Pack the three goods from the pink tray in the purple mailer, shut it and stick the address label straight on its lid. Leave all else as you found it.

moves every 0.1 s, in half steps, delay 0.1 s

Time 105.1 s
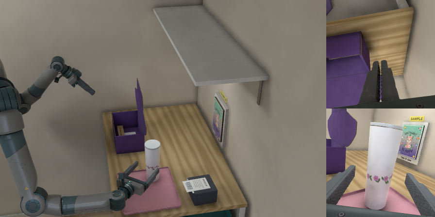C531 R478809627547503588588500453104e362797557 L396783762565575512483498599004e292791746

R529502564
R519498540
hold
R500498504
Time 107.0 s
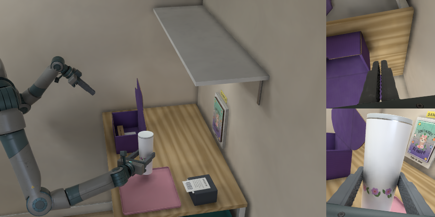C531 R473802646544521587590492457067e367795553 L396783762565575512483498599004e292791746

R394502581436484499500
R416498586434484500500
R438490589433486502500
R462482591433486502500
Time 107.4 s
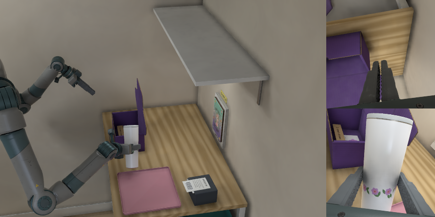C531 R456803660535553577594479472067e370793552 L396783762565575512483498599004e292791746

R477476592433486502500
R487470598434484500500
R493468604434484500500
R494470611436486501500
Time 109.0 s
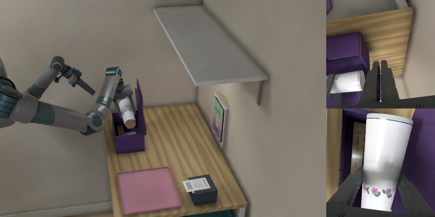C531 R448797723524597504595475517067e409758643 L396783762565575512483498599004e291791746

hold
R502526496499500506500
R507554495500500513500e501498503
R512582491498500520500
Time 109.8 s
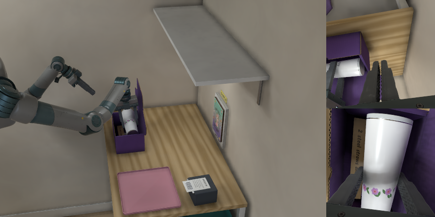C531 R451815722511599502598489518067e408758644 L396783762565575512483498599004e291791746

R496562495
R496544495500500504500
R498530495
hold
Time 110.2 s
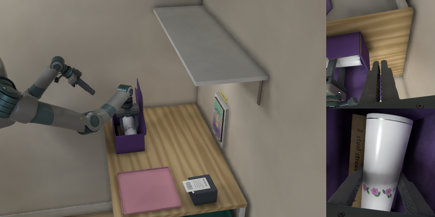C531 R450826722507600501598493518067e405759646 L396783762565575512483498599004e291791746

R499504497500500500510
R499498497501500498509
hold
hold
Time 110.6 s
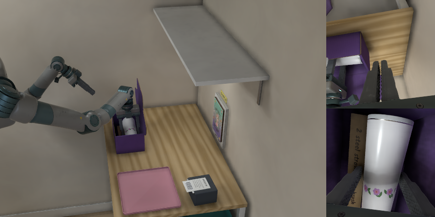C531 R450827722507600501598493518076e405759646 L396783762565575512483498599004e291791746

hold
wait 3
R498496495
hold
hold
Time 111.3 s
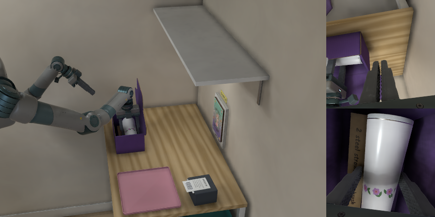C531 R450827722507600501598493518076e405759646 L396783762565575512483498599004e291791746

hold
R500466496499500497500
R502432496501500494500e517490489 L498498495
R501394498502500488500e525486484
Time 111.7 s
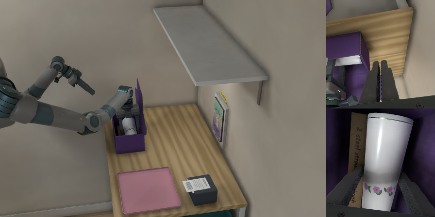C531 R450825722508600501598492518076e405760645 L396783762565575512483498599004e291791746

R499376497504500484500
R496366495505500482500
R494366490510500482500
R494382474523498492500
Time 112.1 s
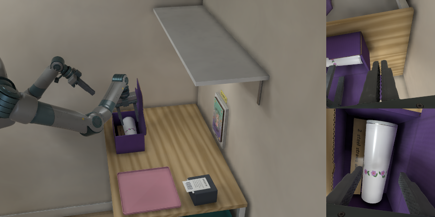C531 R450804722517598504597482517076e409758642 L396783762565575512483498599004e291791745

R496400452539496503460
R500420434554494514460e521556379
R503426424562492520460 L504498493
R503430420565492522476 L520508488501500503500
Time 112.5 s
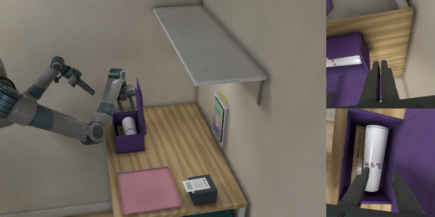C531 R450788715516595527597479515036e412763630 L396783762565575512484498599004e291791746

R504430422567490523500 L536520483500500504500
R513432427569492524500 L553530479499500506500
R524432436569492524500 L560534474497498505500
R538434443569492524500 L563536473497498505500
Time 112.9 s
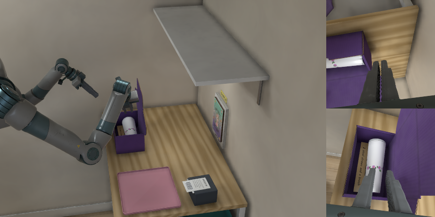C531 R451776702503579562598486513022e410774608 L402786759563577512484498599004e295791744

R552436451569492524500 L563536473499498506500
R563440459569492524500 L562536475499500506500
R571442466567492523500 L563536473499500506500
R568448471562492520500 L560536474497500505500
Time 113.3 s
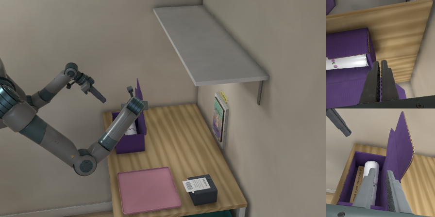C531 R460766694490548587599495515022e406780598 L413793755560579511483499599004e304791740

R561454476554494518500 L560534474497498505500
R546464482541496513500 L555532475497498505500
R530474487529498509500 L548526479
R515484493 L528516486500500504500
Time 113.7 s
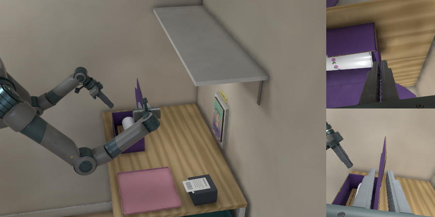C531 R470759690483518597598500518022e407779599 L424799750557581511482500598004e313790736

hold
L500498500500500500500
hold
R496498500500500500500
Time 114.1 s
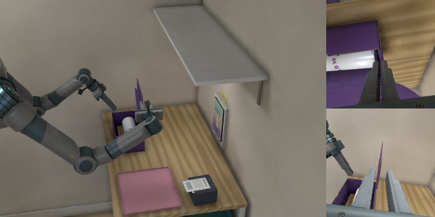C531 R472757689482514597598500518022e407779600 L427801749556582510482500598004e316789735

hold
R492498514500500500497 L502508501
R487500541 L509522505
R482498563 L513532505
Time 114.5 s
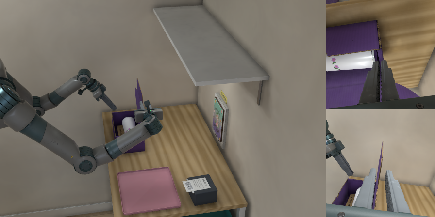C531 R471757690482514597598500518019e407779600 L427802749556582510482500598004e316789735

R479500571 L512532507
R482498558 L507522504
R488498534 L502510501
hold
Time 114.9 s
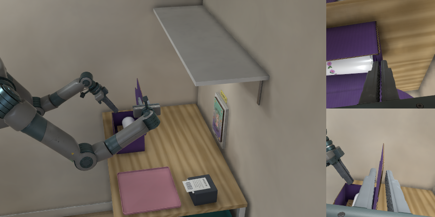C531 R469758701482514597598500518019e406779606 L429806750556582510482500598004e316790734

hold
R501498498500500500497
R498498499
R498498499500500500497
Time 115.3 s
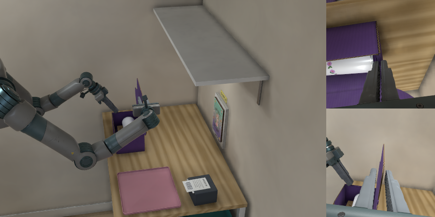C531 R468758702482514597598500518016e406778608 L429806750557582510482500598004e316790734

R498498499500500500497
R498498499500500500497
R498498499500500500497
R497498501500500500497
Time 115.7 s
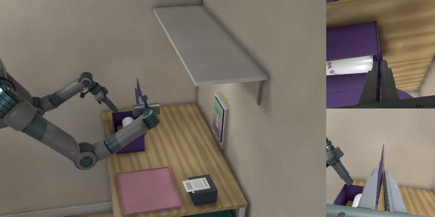C531 R468758702482514597598500518010e406778608 L429806750557582510482500598004e316790734

R497498501500500500497
hold
R498498499500500500497
hold
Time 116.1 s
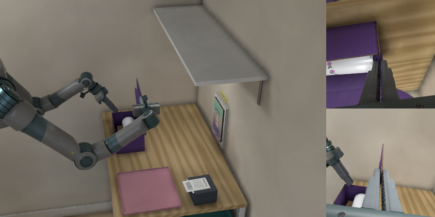C531 R468758702482514597598500518002e406778608 L429806750556582510482500598004e316790734

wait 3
R498498499500500500506
hold
R497500501
hold
hold
R487500500504500480500
R475502495508500456500
R460508494514500425500
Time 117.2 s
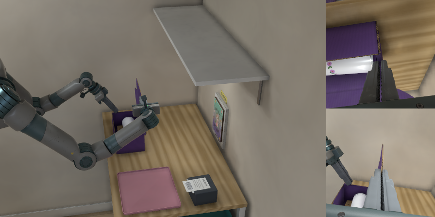C531 R468758702483514598598495518002e405779607 L429806750556582510482500598004e316790734

R452514492518498405500
R450524491520498392500
R450532491521498386500
R456540492522500384500
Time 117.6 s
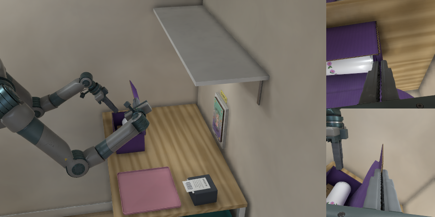C531 R460760700490511599582444515002e397786604 L429806750557582510482500598004e316790734

R463546493521500386500e432540488
R472550496521500386500e441532495
R480554498519500387500e453524499
R491554500518500389500e468516501
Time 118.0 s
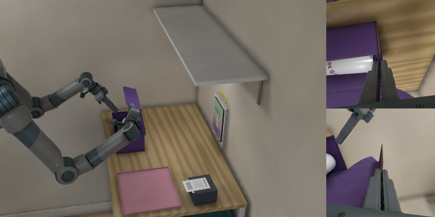C531 R454767699495503600529404504002e385794601 L429806750557582510482500598004e316790734

R497554501518500391500e480508507
R508552502517500393500
R514550503517502393500
R525546505517502393500
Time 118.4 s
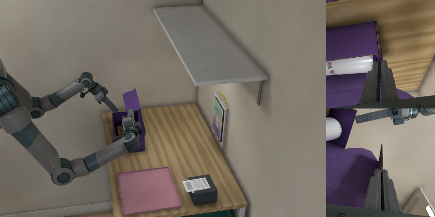C531 R454776699494494600466406493002e380796602 L429806750557582510482500598004e316790734

R528542506519502394500
R531534506517502407500
R527524505513502423500
R519514503508502452500
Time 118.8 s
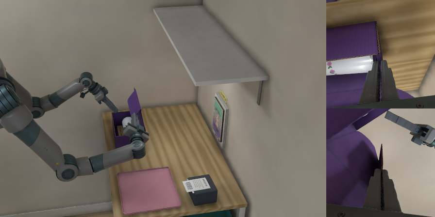C531 R459782700489488599420442484002e385793605 L429806750557582510482500598004e316790734

R510508503503502474500
hold
hold
hold
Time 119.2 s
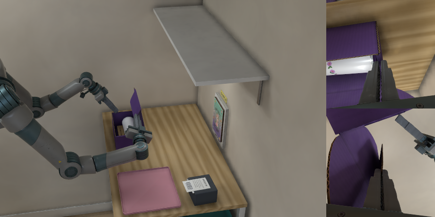C531 R461783701488487599412456484002e388791606 L429806750557582510482500598004e316790734

R494498499497500510520 L498488499
R488494493496500520500 L500472500500502500526
R481484476493500533500 L502450508504506502500
R478474456491500536508 L506436519506512506500
R483470431485498524500 L519430528515526515500
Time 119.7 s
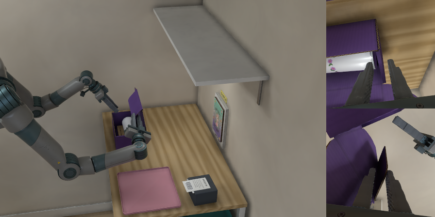C531 R460782700489488599416447485022e386792605 L430803750556582510483500599030e317789735

R492470414477496504500 L535424535521538520500
R501476414471492475500 L552420542526548528500
R506480423465488456500 L557416545529554530500
R509486434461484442500 L556420544532558533500
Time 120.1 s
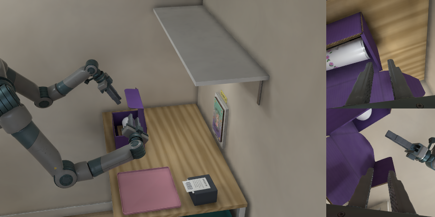C531 R458778687489499599420441491030e386793593 L435791756550586509503488599030e329776746

R509486437459484437500 L547430539533558532500
R511486438460484435500e565454440 L540444531533558532500
R515486440460484435500e559454446 L533456523533558532500
R524490452459484437500 L529468518533558532500
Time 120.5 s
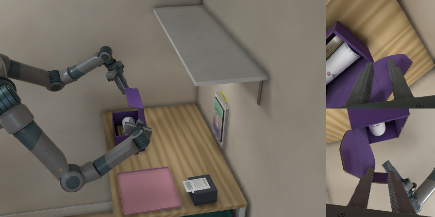C531 R460776676485527595405470494030e396787580 L444779763536593512539474588030e344755755

R538498464460484439500 L526476514533558532500
R550504484464486446500 L523484512533558532500
R553508499470488454500 L520486509533558532500
R544508508478492465500 L519488508531556531500
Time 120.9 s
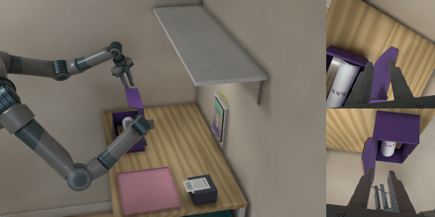C531 R466775669491553584401503488030e406778573 L450775765523595520571470564030e354740755

R530504507484494475500 L516490509529554530500
R514502503492498486500 L515490506525548525500
L511492506521538520500
L507494504515528515500
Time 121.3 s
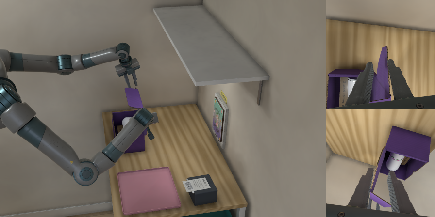C531 R472777670498563578403518482030e412773574 L453774767514594531592476532030e361731752

L504494502510518510500
hold
hold
hold
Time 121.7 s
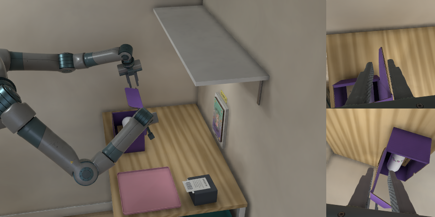C531 R473777670498563577403519483030e412773574 L455773767511592536597481518030e363728749

hold
R497496501
hold
R496496503 L494498499
R495496504
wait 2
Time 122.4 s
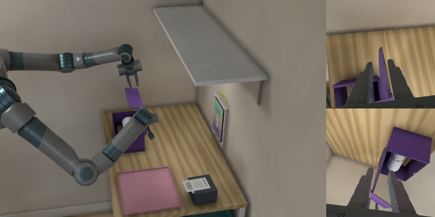C531 R473777670498563578403519483030e412773574 L455773767511592536597481518030e363728750

hold
hold
R501510514 L504516509
R507522529501498498497 L509532516501500498497
R506532542 L513548523
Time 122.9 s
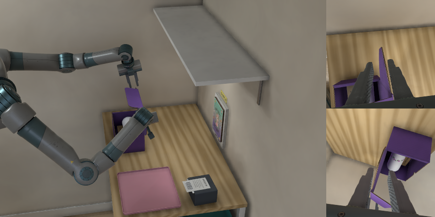C531 R473777671498563578403519483030e412773575 L455773767511592536597481518030e363728749

R503532545499500497497 L508550523
R490526535498500499497 L496542516
R480518523500502500497 L484530509
R471510507500502500497 L471516503500502500497
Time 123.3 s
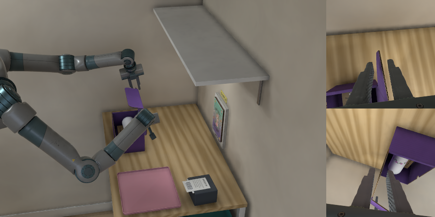C531 R474783678498563578404519482024e411775580 L457782771511592537597481518027e364730748

R464506499500504500497 L465506497498498499500
R463504496500518500497e462532491 L461504492488484498497
R462504498500538500497e440548492 L460504490474466493500
R453508502499564502497e414568503 L456506485459444487497
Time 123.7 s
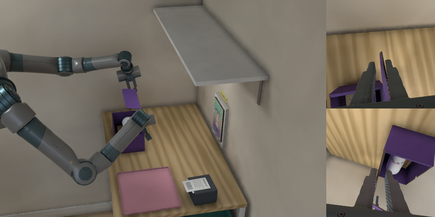C531 R469784678501563577403519485018e408778578 L452784771511593536596481520021e360734751

R444508506498580504497e394578527 L450508479450430479500
R439506515499592506497e383580564 L447510471445420472497
R440504522500594509497e382572604 L451508464446416466500
R445504529500596512497e383556639 L457508458450414461497
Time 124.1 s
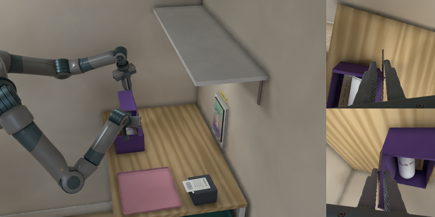C531 R461786679531564570405517525013e391790581 L445786767513598514580481558016e354741755

R450504534501596514500 L465508451454414459500
R456502540503598515497 L473506444460414456497e421626461
R459502546506596519500 L480506441467414452500e425630436
R467502548507596520500e443474667 L489504437475412450497
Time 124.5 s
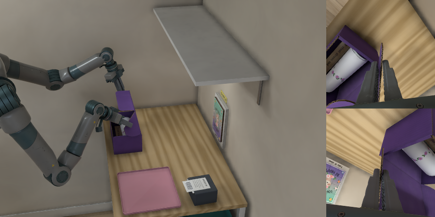C531 R453787685558567545432510573005e372798606 L439787760533594499537489592010e340760755

R474500552509592521500e495456634 L498502437479412450500
R481498547508578518500e538452594 L505500448487422457500
R489496537507562513497e541456570 L507498458493440467497
R495498522505536507500 L506498472497464480500
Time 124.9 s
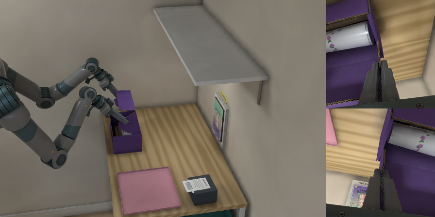C531 R448788693566573514478501598004e367793630 L437788751557582509485499599005e329780739

hold
L500498491500496496500
R497498501500498504500
R497498501500498504507 L501498494501502498507
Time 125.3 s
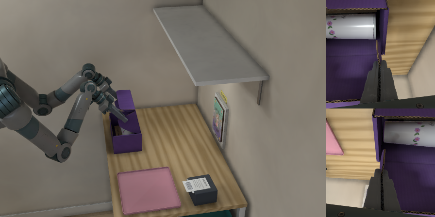C531 R448788696567574505495498600002e369790635 L438788748561577518469502595002e328784732

hold
hold
hold
hold
